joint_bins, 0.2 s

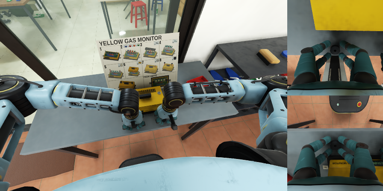R joints 66 56 -90 136 66 -86 -10, 309 -156 22, 0 0 -100, 0 100 0, 16, tips 18 -17 130, 19 15 130, -19 15 130, -19 -15 130. L joints 83 18 -105 117 -104 78 11, 310 -2 23, 0 0 -100, 0 -100 0, 20, tips 19 18 131, 19 -18 131, -19 -18 131, -19 18 131. Torso joints 682. Base. Head -11 56. Camera 123 -15 550, 55 -11 -83, -19 -98 0

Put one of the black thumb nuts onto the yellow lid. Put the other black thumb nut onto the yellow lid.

128 128 128 128 128 128 128 23 128 128 128 128 128 128 128 128 128 128 128 128 128 128 128 128 128 128 128 46 128 128 128 128 128 128 128 128 128 128 128 128 128 128 128 128 128 128
